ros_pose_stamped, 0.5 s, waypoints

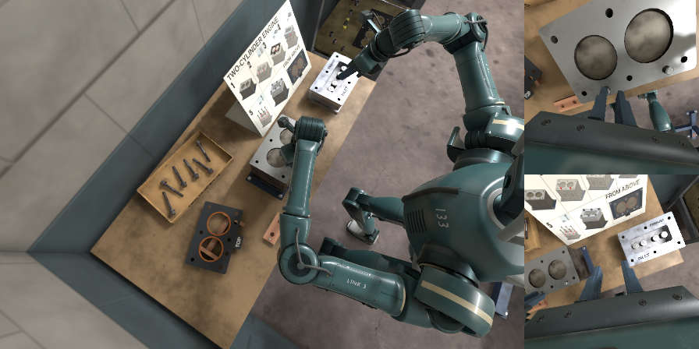R 478 -247 284, 40 -6 -91, -18 -98 -1, 34. L 481 39 157, 3 2 -100, -56 -83 -3, 17. Base. Camera 417 339 898, 17 -27 -95, -86 -52 -1
right_pose: {position: {x: 0.4776, y: -0.2468, z: 0.2838}, orientation: {x: 0.975, y: -0.087, z: 0.206, w: 0.015}}
right_gripper: {position: 0.0345}
left_pose: {position: {x: 0.4806, y: 0.0387, z: 0.1572}, orientation: {x: -0.957, y: 0.291, z: -0.013, w: 0.013}}
left_gripper: {position: 0.0171}
base: {forward: 0.0000, left: 0.0000, turn_left: 0.000}

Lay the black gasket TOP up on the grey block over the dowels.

right_pose: {position: {x: 0.4765, y: -0.2462, z: 0.2855}, orientation: {x: 0.974, y: -0.087, z: 0.207, w: 0.015}}
left_pose: {position: {x: 0.5203, y: 0.1506, z: 0.1792}, orientation: {x: -0.987, y: 0.159, z: -0.033, w: 0.012}}
base: {forward: -0.0001, left: 0.0001, turn_left: 0.000}
